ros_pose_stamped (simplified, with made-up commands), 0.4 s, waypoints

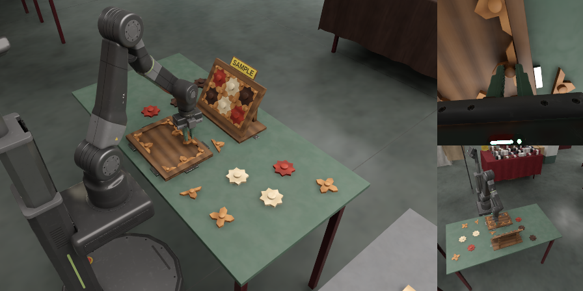R 448 47 49, 0 0 -100, 99 -14 -1, 16. Base. Camera -176 -945 1061, 46 58 -67, 79 -62 0
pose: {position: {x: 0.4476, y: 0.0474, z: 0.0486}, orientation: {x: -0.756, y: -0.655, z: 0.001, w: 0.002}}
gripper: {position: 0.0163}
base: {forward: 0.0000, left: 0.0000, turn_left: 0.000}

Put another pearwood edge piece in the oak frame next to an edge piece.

pose: {position: {x: 0.4466, y: 0.0491, z: 0.0407}, orientation: {x: -0.756, y: -0.655, z: 0.001, w: 0.002}}
gripper: {position: 0.0004}
